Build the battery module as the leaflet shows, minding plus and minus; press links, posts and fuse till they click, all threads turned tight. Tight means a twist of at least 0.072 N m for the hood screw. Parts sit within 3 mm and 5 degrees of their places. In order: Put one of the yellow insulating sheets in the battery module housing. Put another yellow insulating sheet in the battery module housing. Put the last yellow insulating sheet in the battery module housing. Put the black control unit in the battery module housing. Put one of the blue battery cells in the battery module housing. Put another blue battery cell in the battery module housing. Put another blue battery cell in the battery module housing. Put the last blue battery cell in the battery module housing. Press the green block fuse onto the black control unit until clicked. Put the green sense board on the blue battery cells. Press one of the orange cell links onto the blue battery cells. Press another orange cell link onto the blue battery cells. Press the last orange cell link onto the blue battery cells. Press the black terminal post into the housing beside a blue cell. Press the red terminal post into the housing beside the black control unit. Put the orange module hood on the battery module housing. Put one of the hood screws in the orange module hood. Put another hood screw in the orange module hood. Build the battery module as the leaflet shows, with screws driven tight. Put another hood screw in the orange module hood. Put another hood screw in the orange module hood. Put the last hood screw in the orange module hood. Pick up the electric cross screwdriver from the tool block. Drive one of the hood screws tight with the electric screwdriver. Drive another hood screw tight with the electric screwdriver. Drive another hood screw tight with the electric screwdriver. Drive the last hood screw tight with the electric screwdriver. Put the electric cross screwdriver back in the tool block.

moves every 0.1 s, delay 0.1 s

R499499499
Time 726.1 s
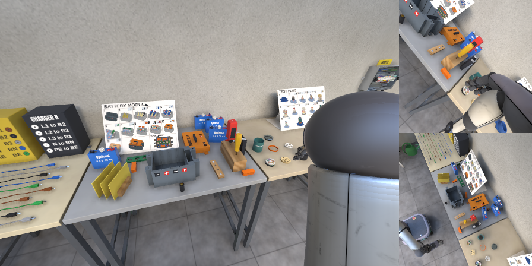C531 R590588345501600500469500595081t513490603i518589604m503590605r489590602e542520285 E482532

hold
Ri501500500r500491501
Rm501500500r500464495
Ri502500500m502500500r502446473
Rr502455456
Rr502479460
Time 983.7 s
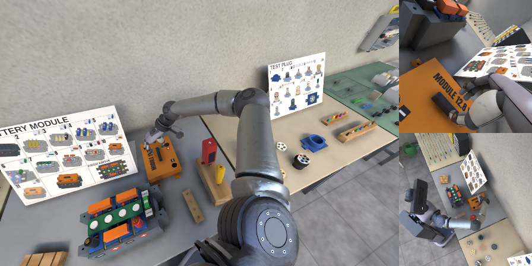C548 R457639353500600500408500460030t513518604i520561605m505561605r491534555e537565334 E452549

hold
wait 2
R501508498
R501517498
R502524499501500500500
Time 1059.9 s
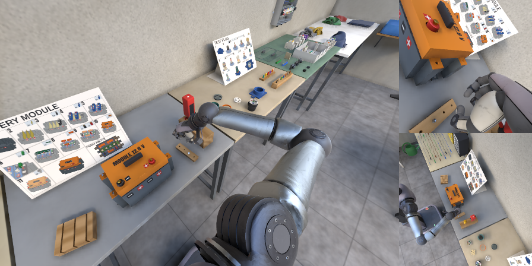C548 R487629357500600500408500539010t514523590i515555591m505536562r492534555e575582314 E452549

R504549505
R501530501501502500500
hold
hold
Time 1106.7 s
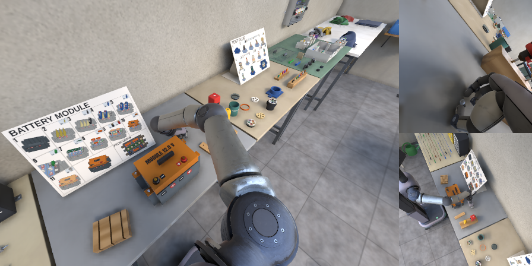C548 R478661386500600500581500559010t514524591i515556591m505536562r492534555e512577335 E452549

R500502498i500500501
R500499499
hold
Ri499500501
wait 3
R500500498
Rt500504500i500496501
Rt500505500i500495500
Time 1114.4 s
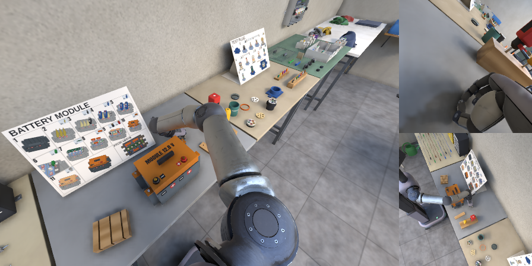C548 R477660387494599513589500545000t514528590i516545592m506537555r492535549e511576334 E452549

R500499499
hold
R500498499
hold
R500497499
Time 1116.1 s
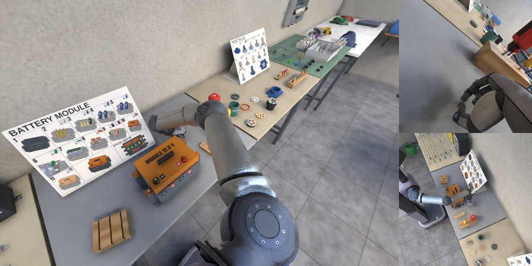C548 R477656387494599513589500545000t514528591i516545592m506537555r492535549e512574335 E452549

R500456498e515481502
R500459498
R500468499
R500481499
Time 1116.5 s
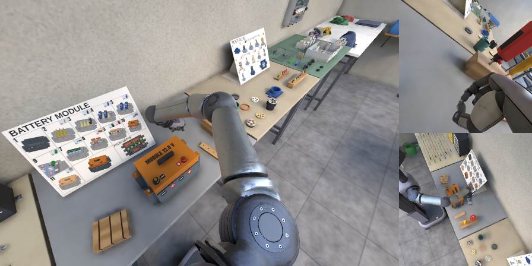C548 R477643387493599513589500545000t514528591i516545592m506537555r492535549e517568335 E452549

hold
hold
hold
B499499500
B492495500
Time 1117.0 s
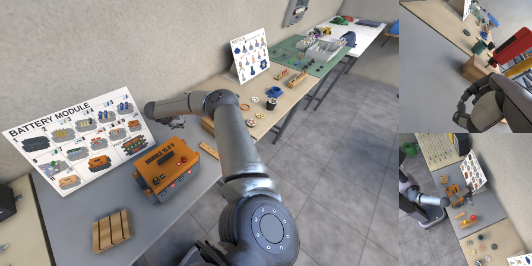C548 R477640387494599512589500545000t514528591i516545592m506537555r492535549e518566335 E452549

B480486501
R502498498i500497498m500501499r500501499 B467478502
B460473502
B461474501
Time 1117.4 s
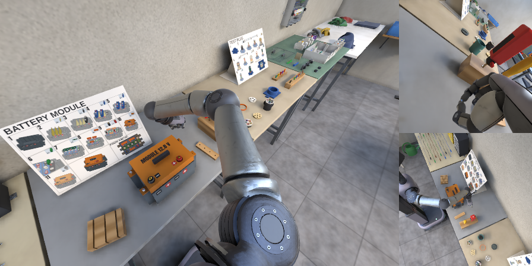C548 R478640386494599513589500545000t514528591i516545592m506537555r492535549e521565335 E452549

B470480501
Rt501505498 B485489501
hold
hold
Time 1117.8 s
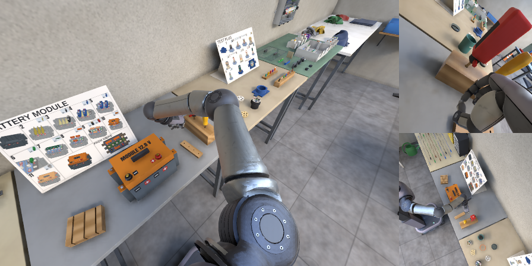C548 R475640387493599513589501545000t514529591i516545592m506538554r492536548e515566336 E452549

hold
hold
hold
hold
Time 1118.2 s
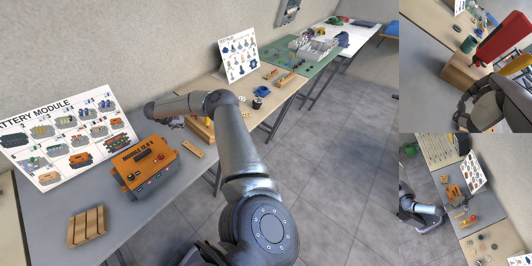C548 R477640386494599512589500545000t515529591i516545592m506538554r492536548e518566335 E452549

hold
R500497494498494503500
R501495489495486508500
R503492482493476514500
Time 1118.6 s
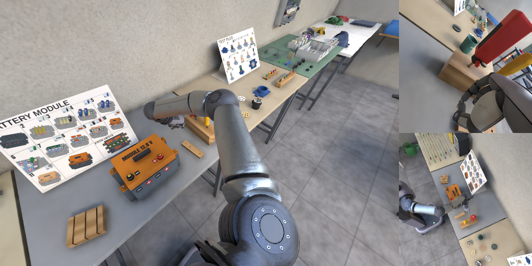C548 R477640386493599512589501546000t515529591i516545592m506538554r492536548e519565335 E452549

R504491476491469519500
R503490472492465524500
R502489470494463527500
R501489469497463530500
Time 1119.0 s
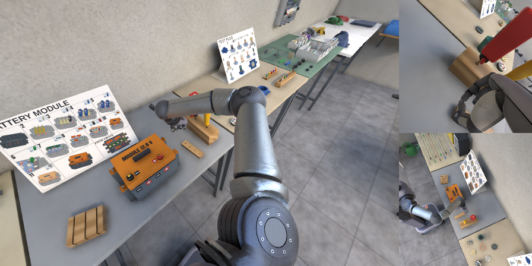C548 R477637379473596497568521570000t515529591i516545592m506538554r492536548e537563334 E452549

R501489469499464532500
R501490470501466534500
R501490470503468535500
R501491471506471536500
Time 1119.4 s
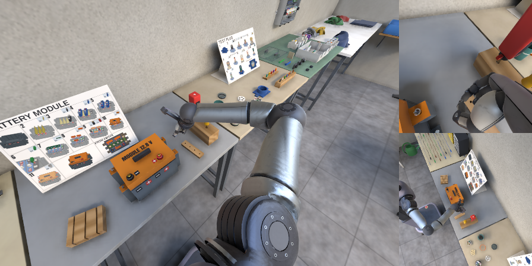C548 R476634369446581477522540589000t515529591i516545592m506538554r492536548e562572326 E452549

R501491471507474537500
R502491473509478537500
R503492476510481537500e522546464
R503493477512484538500e513569456
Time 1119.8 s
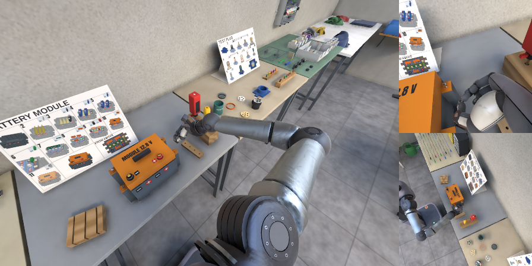C548 R476630358427556460476533591000t515529591i516545592m506538554r492536548e575582314 E452549

R500493474513486540500e497592447
R496498474512488536500e483590449
R495508480509492527500e477571460
R496512488506495516500e481542477
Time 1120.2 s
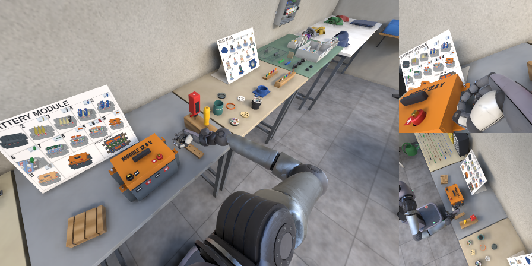C548 R477628351417530454454509589000t515529591i516545592m506538554r492536548e577608298 E452549

R498510494503498508500e490519489
Re496506497
hold
hold
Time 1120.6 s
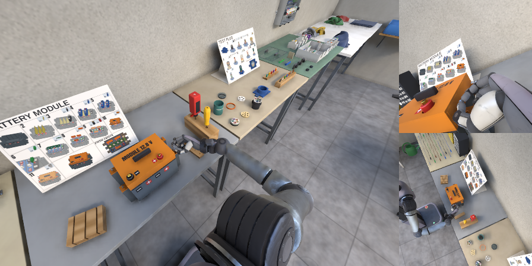C548 R476631347415517451449494586000t515529591i516545592m506538554r492536548e572618292 E452549

hold
hold
hold
R499500500
hold
R498500500
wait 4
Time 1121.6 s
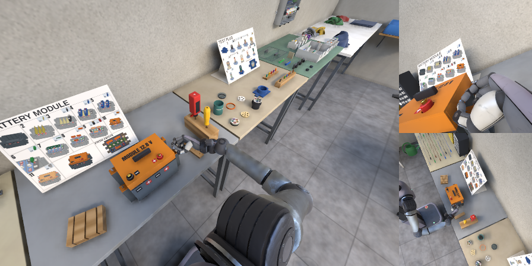C548 R476631347415517451449493586000t515529591i516545592m506538554r492536548e572618292 E452549

R499501499502500501500
R499503499503500502500e497504498
R499504499504500503500e496505498
R499505499503500503500e497503499
R499504499502500502500e499501500
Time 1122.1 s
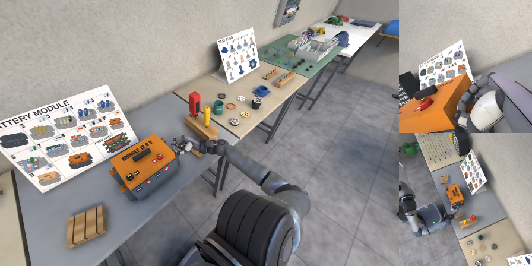C548 R476632347414516451449489585000t515529591i516545592m506538554r492536548e571619292 E452549

R499503500e500498502
R499502500e502497503
R499503499e502496504
R499503499e502496504
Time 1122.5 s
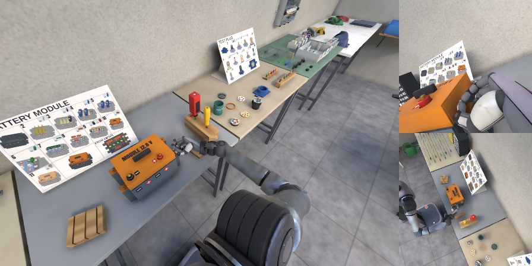C548 R476633347414516451449488585000t515529591i516545592m506538554r492536548e571619292 E452549

Re502495504
R500502500
R500502500e502496503
R499503500e501497502
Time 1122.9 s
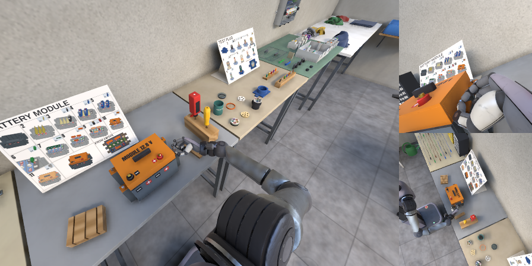C548 R476634347414516451449488585000t515529591i516545592m506538554r492536548e572618293 E452549

hold
R499502499
hold
Rt498504498i501496499
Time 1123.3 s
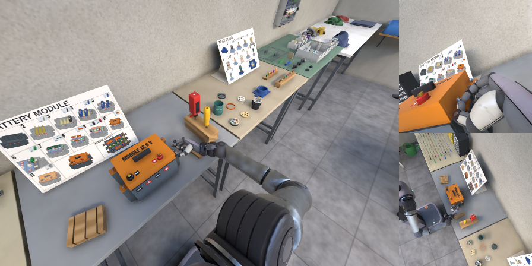C548 R476635347414516451449488585000t516531590i516544591m506538554r492536548e572617294 E452549

R499501500t498502499i500497499
R499500500
Rt499503500
Rt499503499i501497499
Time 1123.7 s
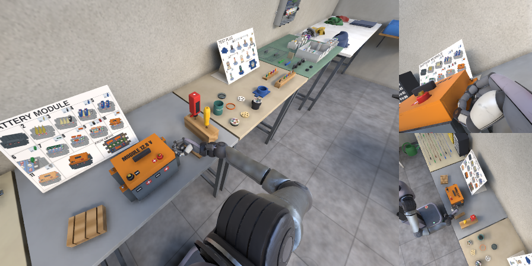C548 R476635347414516451449488585000t516532589i516542591m506538554r492536548e572617294 E452549

hold
hold
Rt498503499
Ri500497498
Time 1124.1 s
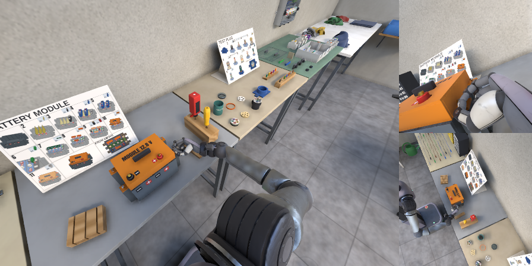C548 R476635347414516451449488585000t517533590i517542591m506538554r492536548e572617294 E452549

hold
R499499500t499504499
R500499501
R500498502t499503499i500498499
R501497502t499501499i500499499m500500501r500499501
R502496503m500499502r500499502
R504494503t499501499m500499503
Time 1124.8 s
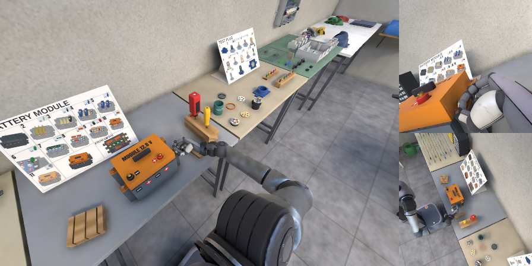C548 R476634347414516451449488585000t516533590i516542591m506538554r492536548e572617294 E452549

R504493504r500500502
R503492503r500500501
hold
hold
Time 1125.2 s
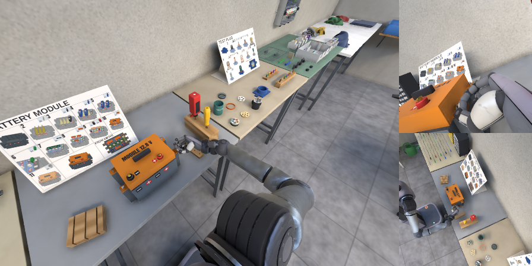C548 R477632349414516451449488585000t515532590i516542591m506537557r492535550e573616295 E452549

hold
R499497499505499494500
R498495498510497487500t499500500i500501500m500500501r500500501
R497492498515496480500t499496500i499506500m500500502r500499503
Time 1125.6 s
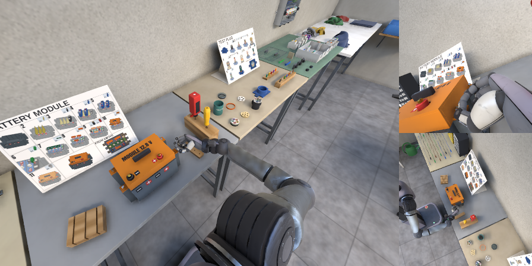C548 R478632349414517451449487585000t515532590i516542591m506537557r492535550e574615295 E452549

R496491497517495477500t499493501i498511501m500501503r500499504
R495492497518494475500t500493501i499511501m500500505r500499504
R494493496519493474500i499507501m500499503
R493497495519493474500m500500502e499448526
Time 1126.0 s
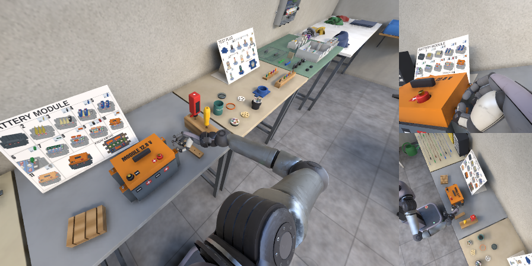C548 R477630348425546453441486580005t514527590i515551592m506537560r492534554e579599303 E452549

R493500494519493475500e495459521
R493502494519493475500
R493502495519493475500
R494502496517494478500
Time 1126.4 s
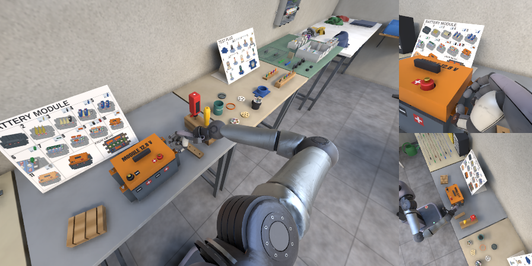C548 R476631347447575461431488572008t515525591i515554592m506537562r492534555e578584311 E452549

R495502497513496482500
R497501499508498489500
R499500499504499494500
hold
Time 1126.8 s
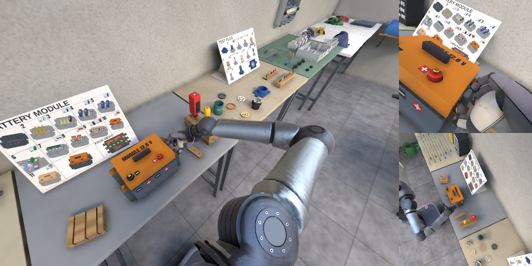C548 R476632347466590471425493566008t515525591i515554592m506537562r492534555e575579315 E452549

hold
hold
R499500500
R499502499
R498504499501500501500
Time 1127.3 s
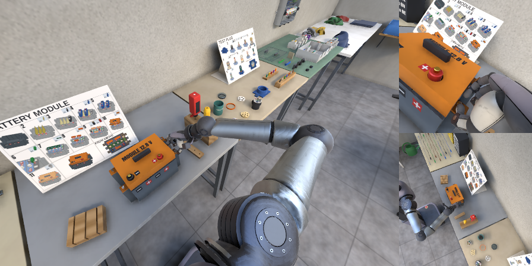C548 R476632347469591473425494566008t515525591i515554592m506537562r492534555e574579315 E452549

R498505498
R498504499
R499503499
R499503500
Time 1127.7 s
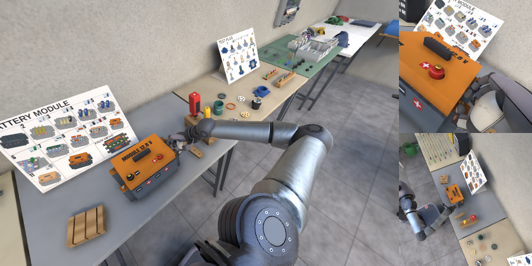C548 R475634347468591474425493565008t515525591i515554592m506537562r492534555e574579316 E452549

hold
R499502499
R500502499
hold
